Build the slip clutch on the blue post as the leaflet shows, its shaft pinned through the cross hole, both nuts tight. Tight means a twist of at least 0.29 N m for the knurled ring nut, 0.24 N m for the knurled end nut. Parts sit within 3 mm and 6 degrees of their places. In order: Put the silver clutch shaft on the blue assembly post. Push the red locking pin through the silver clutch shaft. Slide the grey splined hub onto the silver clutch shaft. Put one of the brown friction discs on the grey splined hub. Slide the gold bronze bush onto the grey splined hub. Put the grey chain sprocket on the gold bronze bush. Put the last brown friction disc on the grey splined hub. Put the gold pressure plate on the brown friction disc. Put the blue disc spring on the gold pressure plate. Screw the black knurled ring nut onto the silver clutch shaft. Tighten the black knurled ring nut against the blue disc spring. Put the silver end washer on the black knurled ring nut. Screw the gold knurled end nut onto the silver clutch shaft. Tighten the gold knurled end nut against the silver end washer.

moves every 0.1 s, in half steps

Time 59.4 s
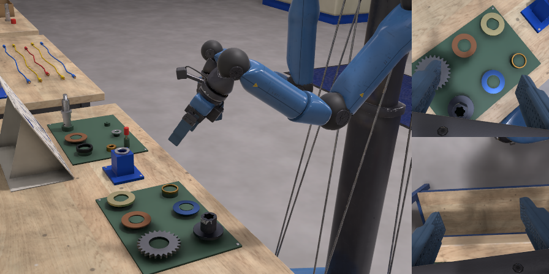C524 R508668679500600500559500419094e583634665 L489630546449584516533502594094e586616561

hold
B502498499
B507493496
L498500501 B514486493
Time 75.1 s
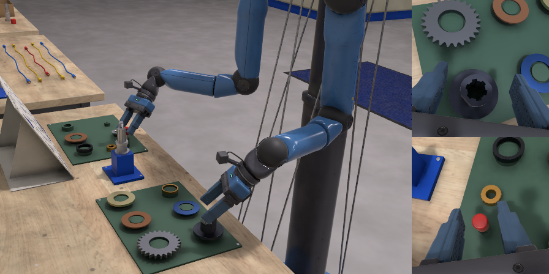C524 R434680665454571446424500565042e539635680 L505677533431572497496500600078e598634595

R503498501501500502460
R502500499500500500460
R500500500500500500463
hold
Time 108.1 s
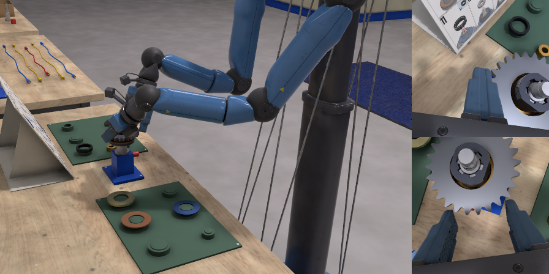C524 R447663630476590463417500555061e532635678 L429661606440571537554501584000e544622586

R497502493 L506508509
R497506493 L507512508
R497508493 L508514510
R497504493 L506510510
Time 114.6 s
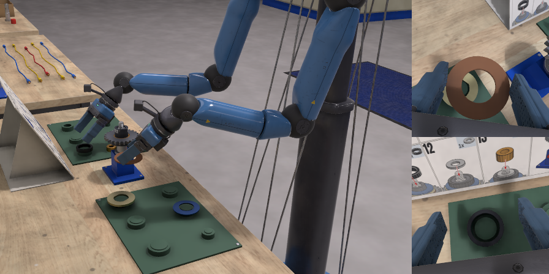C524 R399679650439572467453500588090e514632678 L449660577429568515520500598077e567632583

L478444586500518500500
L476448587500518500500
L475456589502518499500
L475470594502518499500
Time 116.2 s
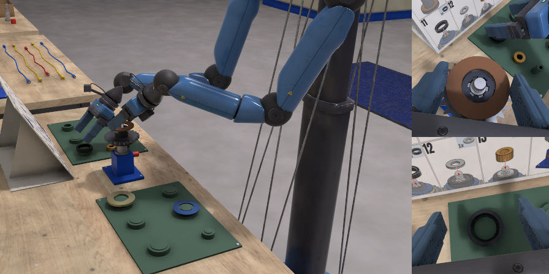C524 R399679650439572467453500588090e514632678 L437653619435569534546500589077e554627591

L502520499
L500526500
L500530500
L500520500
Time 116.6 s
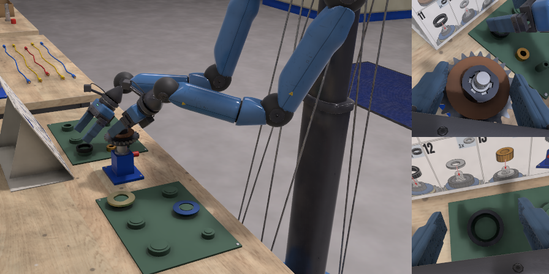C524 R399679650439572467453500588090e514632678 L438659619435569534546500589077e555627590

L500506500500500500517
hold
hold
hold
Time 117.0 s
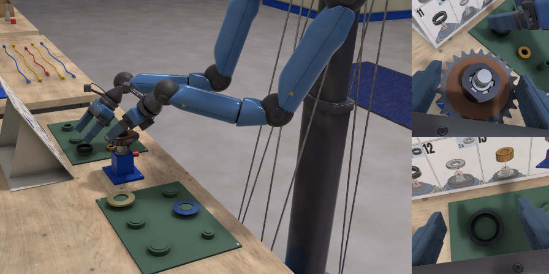C524 R399679650439572467453500588090e514632678 L437660619435569534546500589093e555627590

hold
hold
L518482491
L536466477
L536466449500494500500
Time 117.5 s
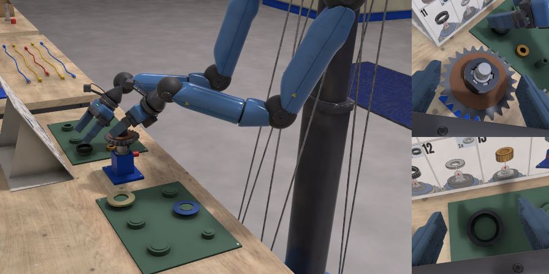C524 R399679650439572467453500588090e514632678 L441656616435569533546500589094e558629589

L525472423500488500500
L512484405500482500500
L500498397500478500500
L493512397500478500500
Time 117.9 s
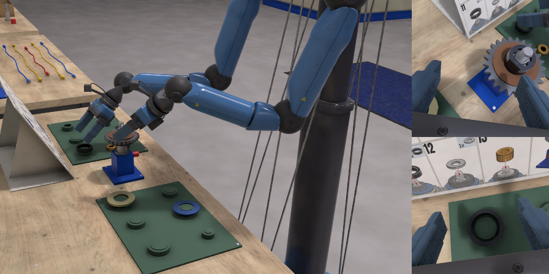C524 R399679650439572467453500588090e514632678 L445653596432568525535500594094e563630585

L493524402501478502500
L495550418500482500500
L497572434500486500500
L499580449500490500500
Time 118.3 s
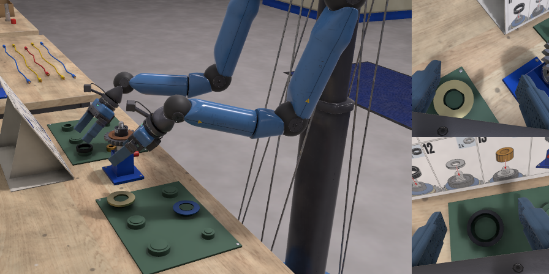C524 R399679650439572467453500588090e514632678 L443661579429568517523500597094e564631582

L499582460498492501500
L500568472499494503500
L501550480500494500500
L500526489
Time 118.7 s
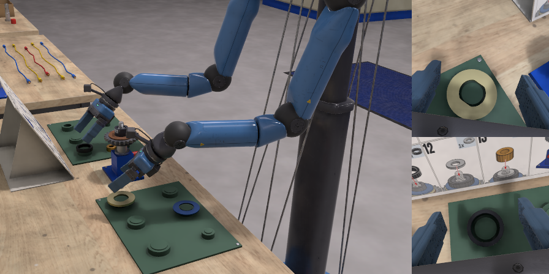C524 R399679650439572467453500588090e514632678 L443677571427568513517500598094e563631581

hold
hold
hold
hold
L500516500
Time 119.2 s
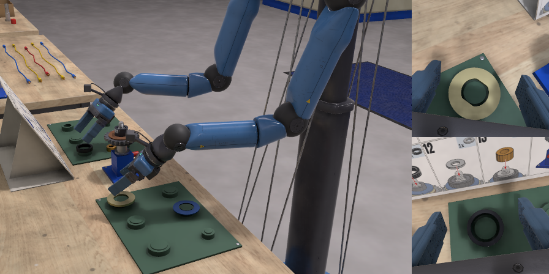C524 R399679650439572467453500588090e514632678 L443680570428568512516500599094e563630581

L500532500
L500534500499500503500
L502532499
L503528501
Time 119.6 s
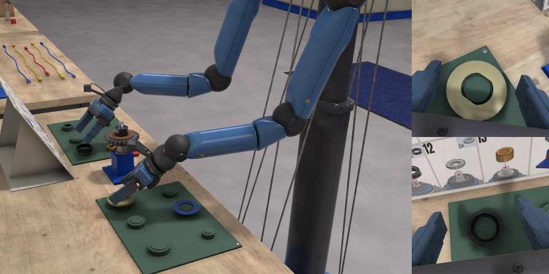C524 R399679650439572467453500588090e514632678 L443687570427567512516500599094e562630580

L500522500
L500514500
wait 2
L500500500500500500460
L503500501500500500460
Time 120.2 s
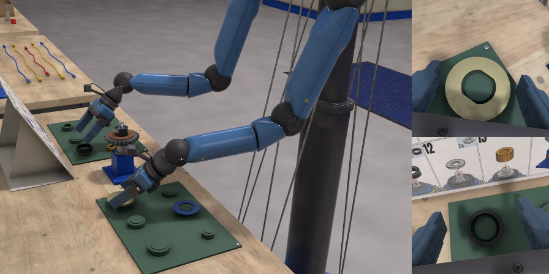C524 R399679650439572467453500588090e514632678 L443690570427567512516500599094e561630580

L501498502500500500460
L500500500
hold
L500500500500500500460
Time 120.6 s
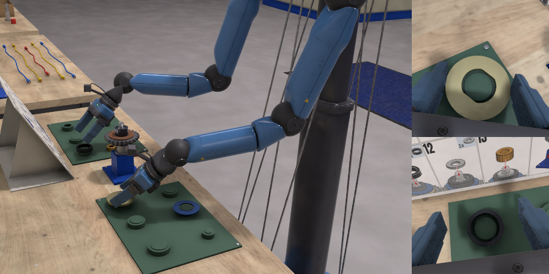C524 R399679650439572467453500588090e514632678 L443690570427567512516500599078e562630580

L498498501500500500490
L500498500500500500490
L500498500500500500490
hold
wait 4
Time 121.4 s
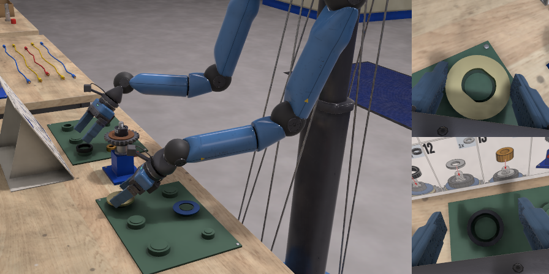C524 R399679650439572467453500588090e514632678 L443690570427568512516500599078e561630580

L501472502
L499442507
L497426525500506500500
L497418546500510500500
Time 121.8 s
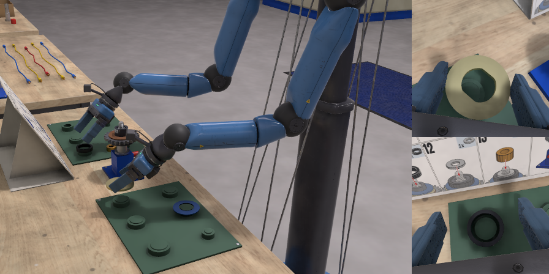C524 R399679650439572467453500588090e514632678 L443677574428568514519500598078e563630581

L495416558500512500500
L493418563500514500500
L492418566501514502500
L492418566501514502500
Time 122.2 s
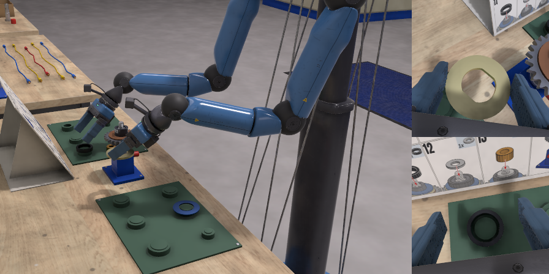C524 R399679650439572467453500588090e514632678 L441659588429567521529501596078e562630584

L491422570500516500500
L492428576500516500500
L492448587502518499500
L491474596502520499500
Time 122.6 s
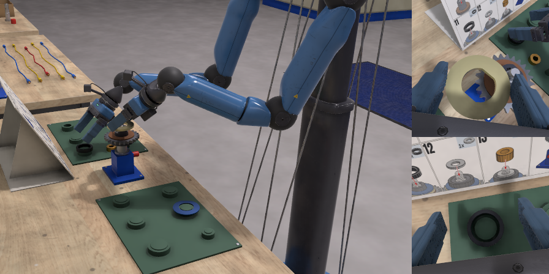C524 R399679650439572467453500588090e514632678 L439646606433568530541500591078e556628587

L490494588500518500500
L493510569501514502500
L498526538501508502500
L500536511
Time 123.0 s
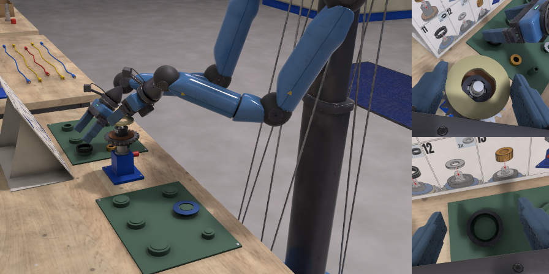C524 R399679650439572467453500588090e514632678 L438650619435567536549500587078e553627590

L502526499
hold
hold
hold
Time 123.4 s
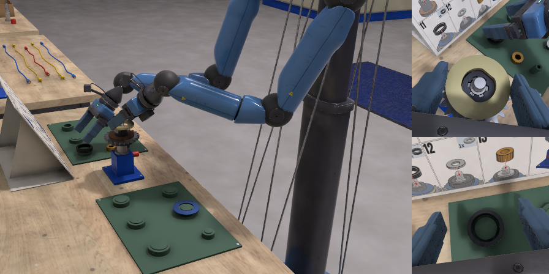C524 R399679650439572467453500588090e514632678 L438652619435567536549500587078e554627590

L501504502
L500510500
L500514500
L502516499
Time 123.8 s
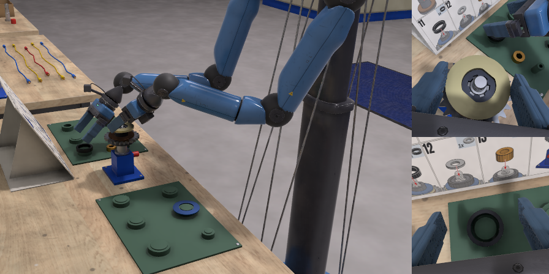C524 R399679650439572467453500588090e514632678 L438655619435567536549500587078e554627590

L502522499
L500524500
L500514500
L501504502500500500516
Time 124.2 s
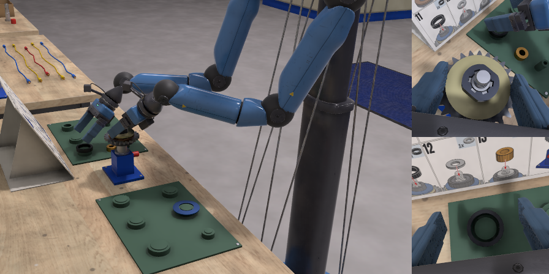C524 R399679650439572467453500588090e514632678 L438659619435567536549500587078e555628590

hold
L502498499
hold
hold
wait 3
